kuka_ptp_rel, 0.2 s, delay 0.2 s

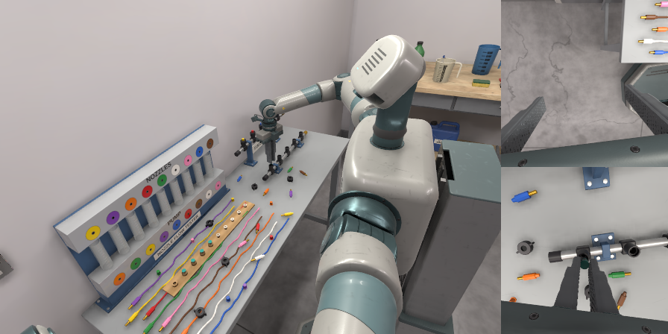R joints 82 72 -93 108 -96 81 -120, 520 -471 97, 0 0 -100, -41 -91 0, 14. L joints 18 108 -21 111 105 -81 14, 397 601 261, 0 0 -100, 0 -100 0, 128. Torso joints 773. Base. Camera 75 613 876, 38 -73 -57, -91 -40 -9

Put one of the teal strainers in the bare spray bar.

R: PTP_REL {A1 -0.93, A2 -0.29, A3 -0.26, A4 -0.33, A5 -0.61, A6 -1.01, A7 0.09}
R: GRIP(9.6)
